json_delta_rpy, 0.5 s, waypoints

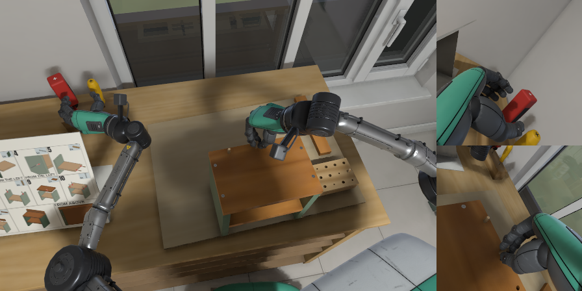R 463 52 255, 0 0 -100, 71 70 0, 0, tips 15 39 124, 24 54 125, 6 52 125, -10 40 65, -21 39 58. L 645 522 227, 89 40 -21, 38 -92 -13, 52, tips 15 -13 124, 21 -80 125, 4 -81 125, -13 -81 121, -27 -82 109. Base. Camera 98 175 880, 50 -3 -87, -6 -100 1

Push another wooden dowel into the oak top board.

{"right": {"position": {"x": -0.7, "y": 0.4, "z": -4.0}, "rotation": {"roll": 0.0, "pitch": 0.1, "yaw": 0.0}, "thumb": {"thumb_x": 0.1, "thumb_y": 2.1, "thumb_z": -0.1}, "index": {"index_x": -0.7, "index_y": -1.7, "index_z": 0.1}, "middle": {"middle_x": 0.0, "middle_y": -0.9, "middle_z": 0.2}, "ring": {"ring_x": -0.1, "ring_y": -0.3, "ring_z": 0.2}, "little": {"little_x": 0.2, "little_y": 0.0, "little_z": -0.1}}, "left": {"position": {"x": 0.0, "y": -0.1, "z": 0.2}, "thumb": {"thumb_x": -0.1, "thumb_y": -0.1, "thumb_z": 0.0}, "index": {"index_x": 0.0, "index_y": 0.2, "index_z": 0.0}, "middle": {"middle_x": -0.2, "middle_y": 0.1, "middle_z": -0.3}, "ring": {"ring_x": 0.0, "ring_y": -0.2, "ring_z": 0.0}, "little": {"little_x": 0.0, "little_y": 0.2, "little_z": 0.0}}}
